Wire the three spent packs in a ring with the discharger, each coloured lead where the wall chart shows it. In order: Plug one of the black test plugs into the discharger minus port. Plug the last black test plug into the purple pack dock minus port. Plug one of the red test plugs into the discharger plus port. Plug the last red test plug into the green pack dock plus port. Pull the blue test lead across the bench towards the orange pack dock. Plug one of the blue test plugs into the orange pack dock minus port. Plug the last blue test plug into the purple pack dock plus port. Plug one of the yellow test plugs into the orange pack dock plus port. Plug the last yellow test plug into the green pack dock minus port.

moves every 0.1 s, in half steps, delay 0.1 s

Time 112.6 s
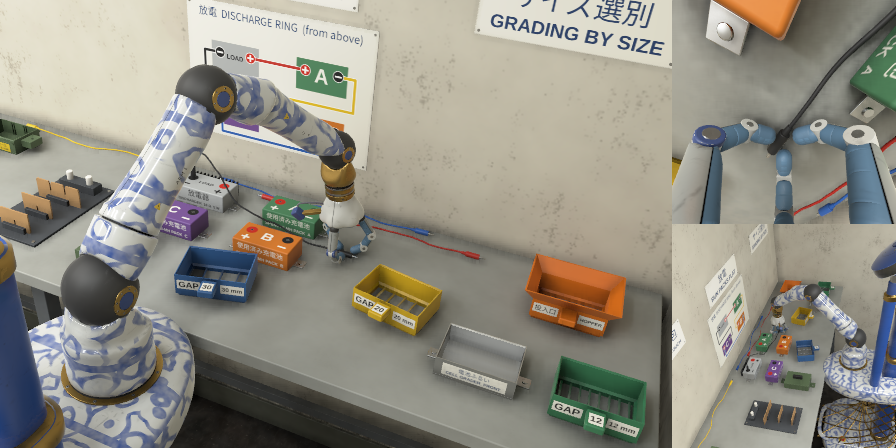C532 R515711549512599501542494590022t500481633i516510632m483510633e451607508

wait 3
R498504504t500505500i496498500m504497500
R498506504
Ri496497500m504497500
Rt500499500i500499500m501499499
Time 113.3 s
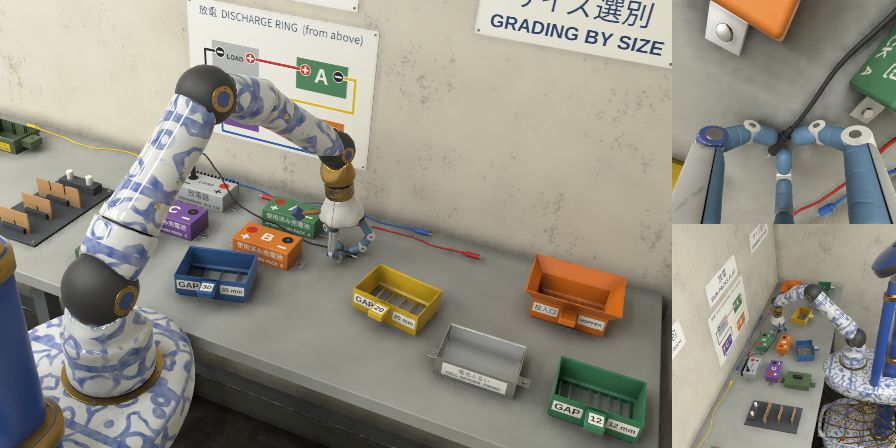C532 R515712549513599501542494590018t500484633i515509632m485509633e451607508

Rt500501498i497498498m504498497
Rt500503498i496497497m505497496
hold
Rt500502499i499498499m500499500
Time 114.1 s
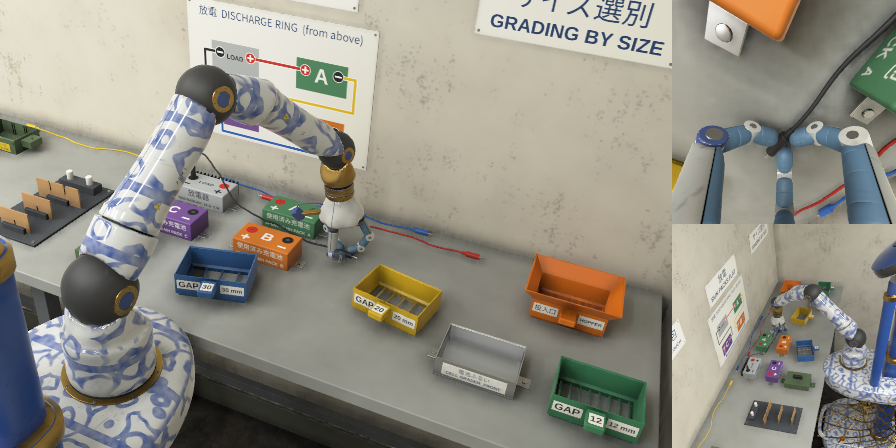C532 R515712549512599501542494590014t500484632i513508632m488508631e451607508

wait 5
R498506501
hold
hold
Rt500503499i499496498
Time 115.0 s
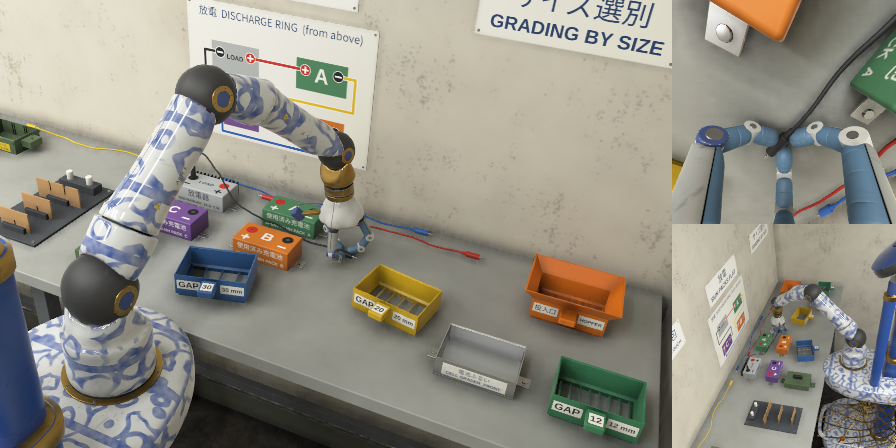C532 R515712549513599501542494590014t500484632i512508632m488507631e451607508

Ri498496498m500498500
R500504503t500505498i496495497m502496499
R500498503t500508496i491492493m508493495
R500492503t500513492i486489487m513490489
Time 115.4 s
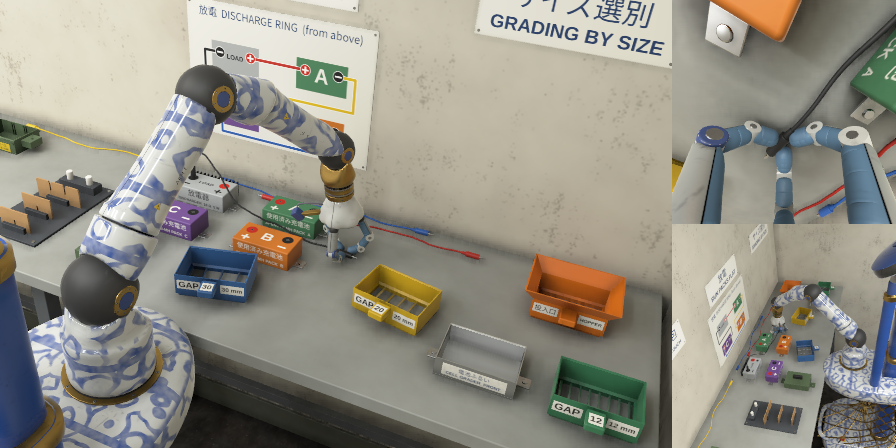C532 R515712549512599501542494590013t500485632i512508631m488507632e451607508

R500486503t500509494i491491492m508492493
R500480503i493491493m505493495
R500466503t500509495m503493496
R500456503
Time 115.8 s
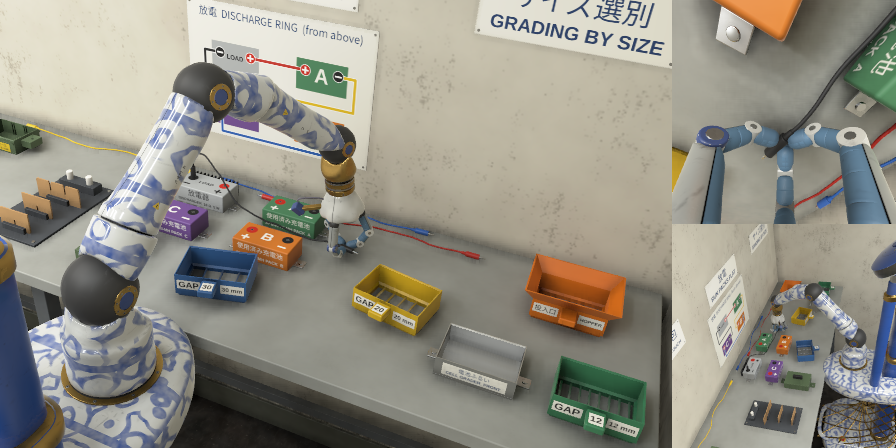C532 R515708549512599501542494590010t500485631i510507631m492507631e450605507

R497470502
hold
hold
R500504503
hold
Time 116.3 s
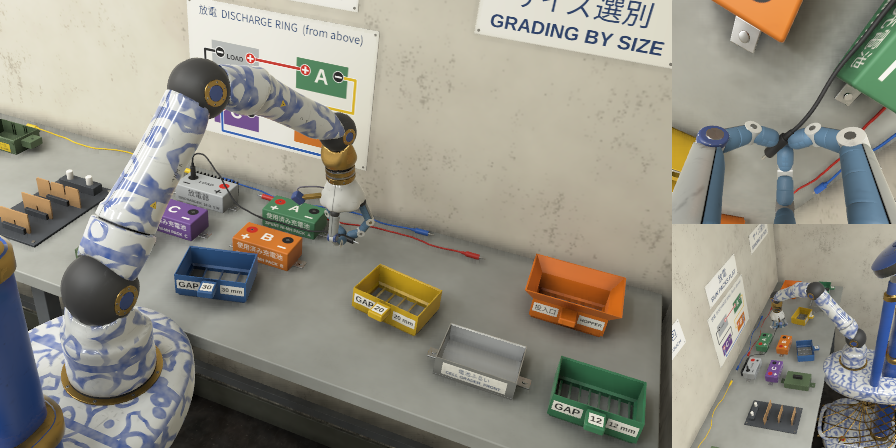C532 R515702549513599501542494590010t500485631i510507631m491507631e449603505

Rt500510494i494490493m502492496
R498500504
R493482500501502502500
R487462495505502504500
R464446484509502509500
R443438474511502512500
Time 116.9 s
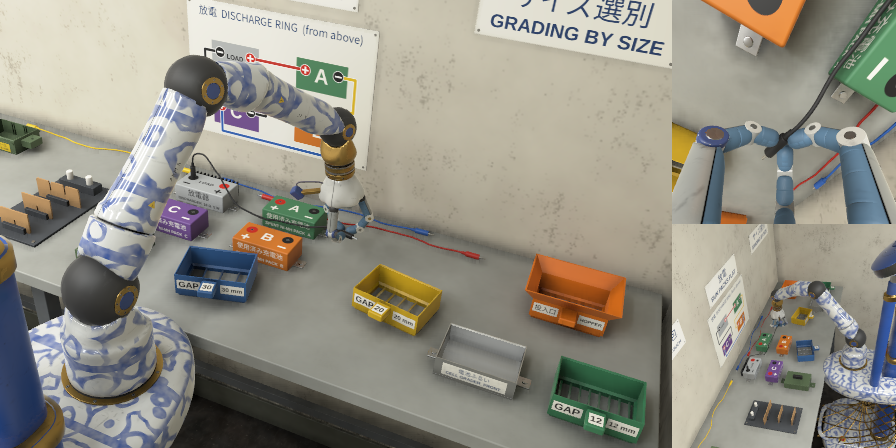C532 R514699549512599502543494590010t500485631i510507631m491506631e448601503

R428440467512502514500t500511493m502491496
R422444464511502516500t500513491i492489491m504490494
R422448464511500516500t500514490i491488490m506490493
R420450463513500518500i490487489m506489492
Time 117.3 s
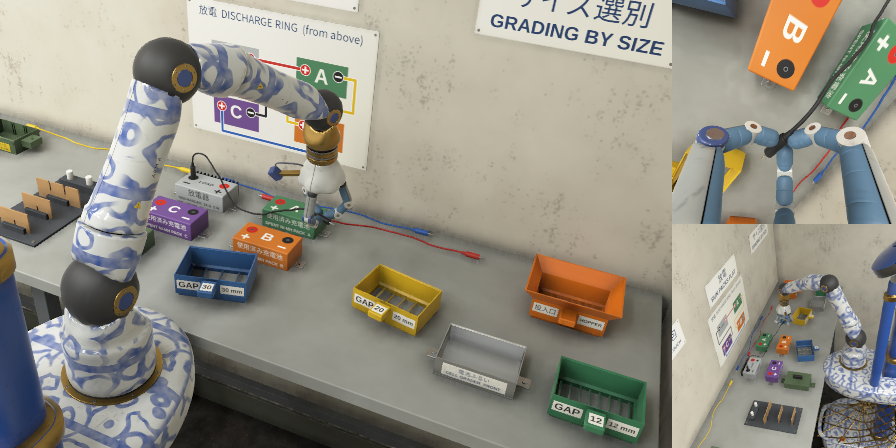C532 R500684541502599511545489588010t500485631i510507631m491506631e440590488

R417452465513502518500t500513493i486491489m513491488
R415456469513502518500
R408462476513502518500
R404468484511502519500
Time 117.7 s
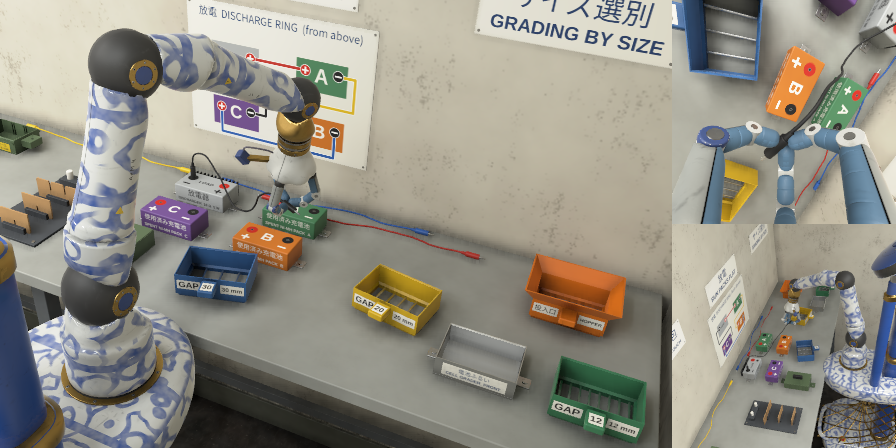C532 R482673534491597522548485587008t500486631i509508630m494507630e430582472

R402476495511502519500
R399486505514502520500
R398494515514500520500
R398500522513500518500
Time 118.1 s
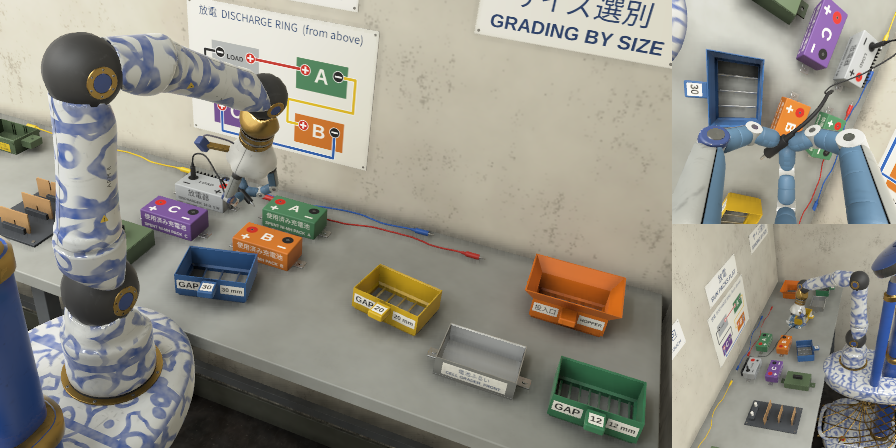C532 R461667531479593531552483584008t500486631i508509630m494507630e420580458

R401504533513502518500
R405508542514502520500
R416514558515500521500
R431518572515500521500
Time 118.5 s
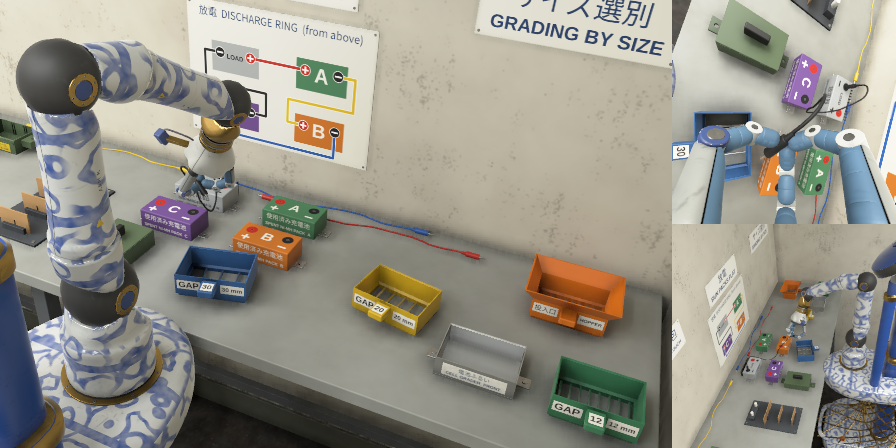C532 R440667537468586540555482582008t500486631i508509630m494507630e417580452

R451524588515502521500
R470528597514502520500
R483540597513502518500
R491552592513502515500
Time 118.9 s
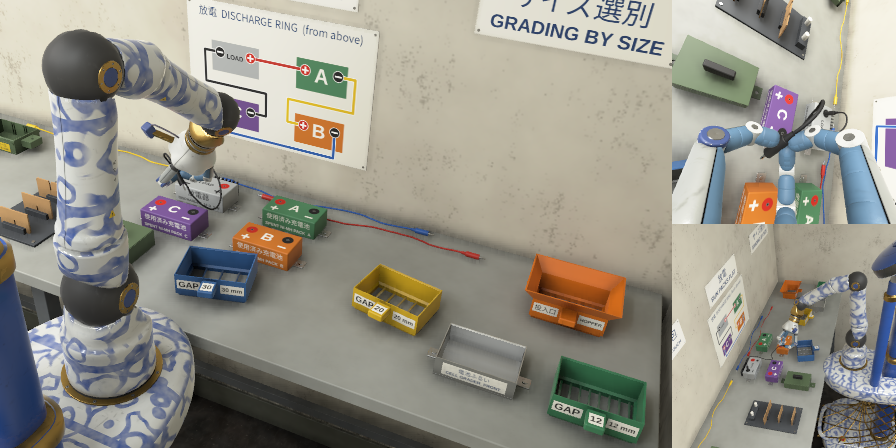C532 R428670554456576549558483580008t500486631i508509630m494507630e422581465

R495570574511502512500
R498584553507502507500
R499572530
R499552513
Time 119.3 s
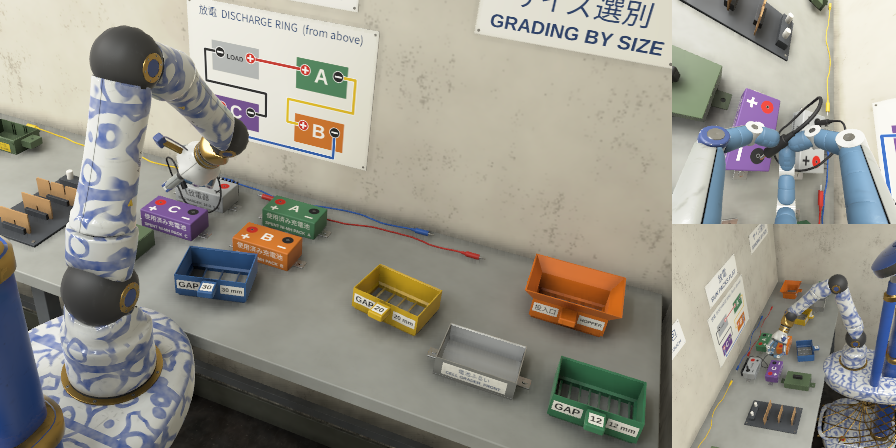C532 R426682569450568553560483578008t500486631i508509630m494507630e429586485

R501534504501500502500
R501522504t500509495i493491493m506493493
R500512503
Ri493491494
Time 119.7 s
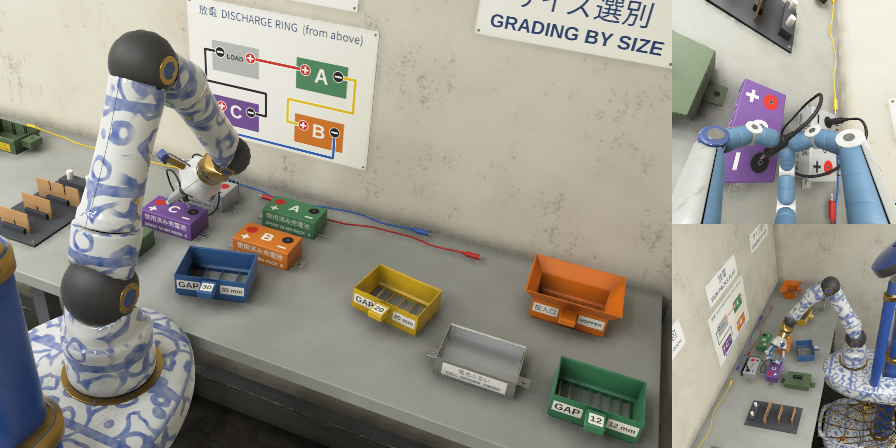C532 R426691571449567554560483578008t500486631i508509630m494507630e432589491

hold
hold
hold
R501506504
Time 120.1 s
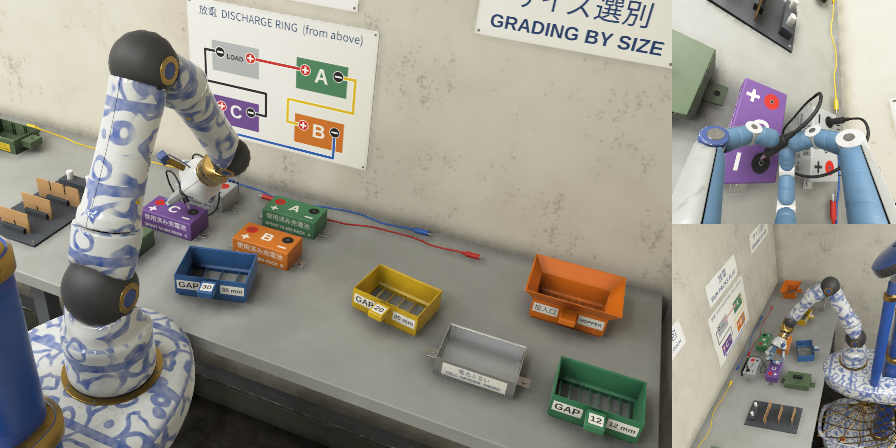C532 R426692571449567555561483578008t500486631i508509630m494507630e432589491

R503510505
R506510505
R506512505
R505512504
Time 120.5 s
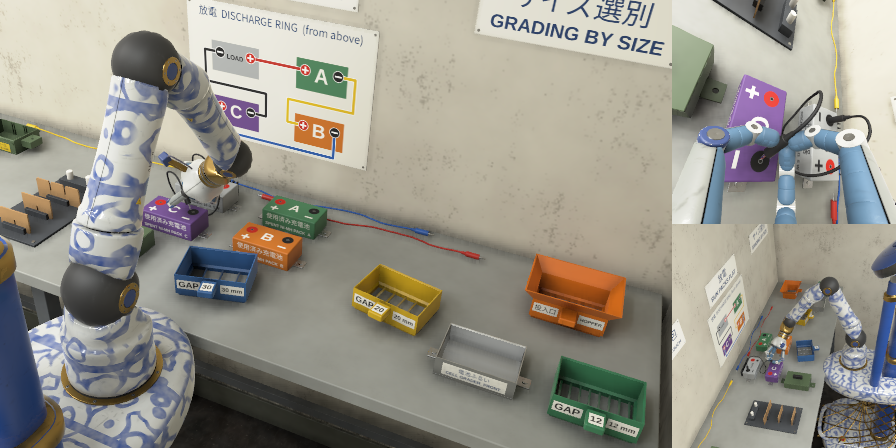C532 R427692571449567555561483578008t500486631i508509631m494508630e433589492

R503510505
R501508504
R501508504
R501508504
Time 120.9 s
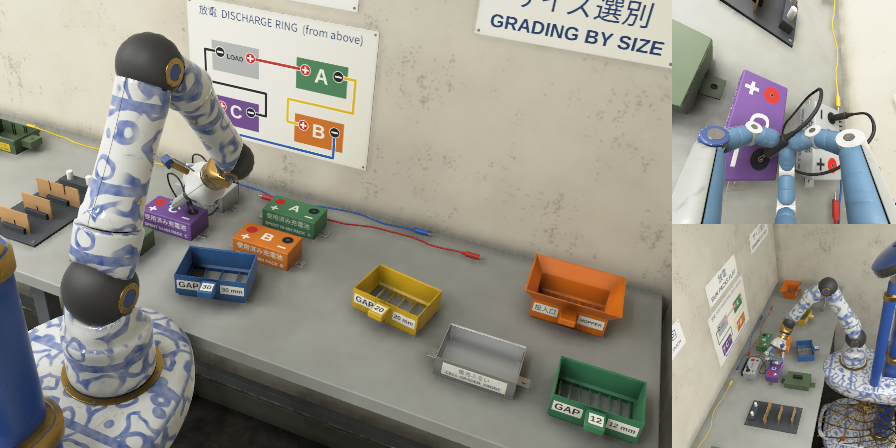C532 R428694571449567555561483578008t500486631i508509631m494508630e434590493

R501508504
R501508504
R501508504
R500502503t500511494i491489491m507492492
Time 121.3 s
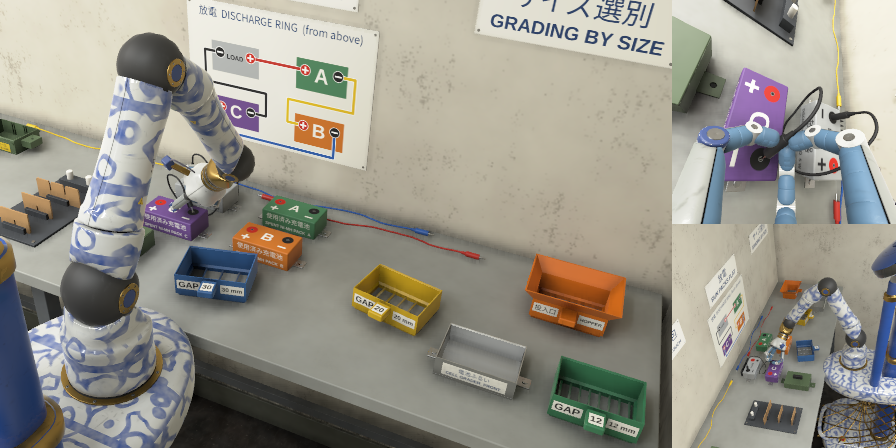C532 R428695572449567555561483578008t500486631i508509631m494507630e434591494

Rt500511493m508491491
hold
hold
R498504504
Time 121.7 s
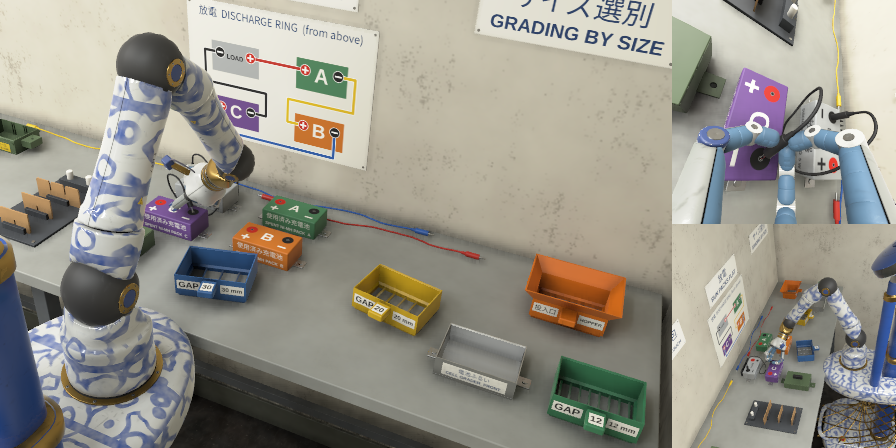C532 R428695572449567555561483578008t500486631i508509631m494507630e434591494

hold
Rt500510495i493490493m506493494
R500506503t500509495
R501508502
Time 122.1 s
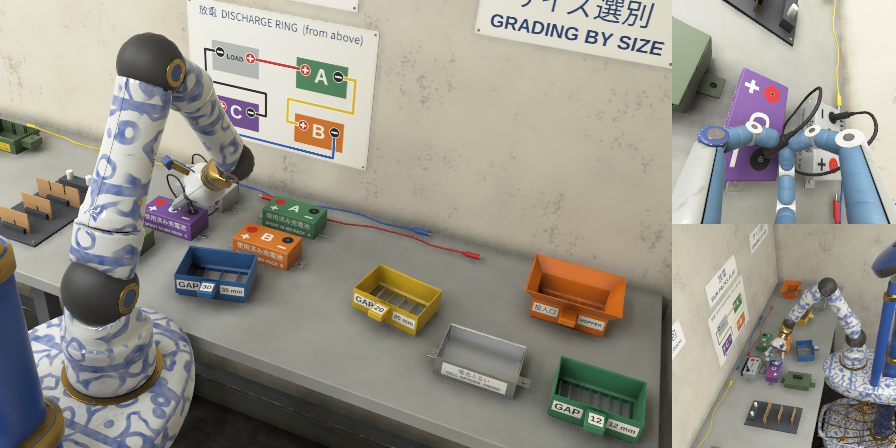C532 R428695572449567555561483578008t500486632i508509631m494507630e434591494

R503506500
R506504498t500511493i491489491m507492492
R510502493499502496500t500512493i490488490m509491491
R514500488500502493500t500513491i488487488m510490489
